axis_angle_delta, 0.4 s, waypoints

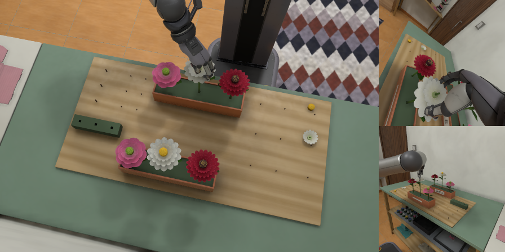R 429 -145 1019, 1 0 -100, 61 79 1, 54, tips 12 3 105, 20 70 105, 5 71 105, -9 35 51. Base. Camera 886 -65 1859, -31 -8 -95, -21 98 -1

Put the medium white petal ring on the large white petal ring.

position: 0.0 0.0 -0.1; rotation: -0.33 0.71 -0.62 0.5; gripper: 6.0; thumb: 0.0 -0.3 0.0; index: 0.0 0.4 0.0; middle: 0.0 0.3 0.0; ring: 0.0 0.0 0.0
base: 0.0 0.0 0.0
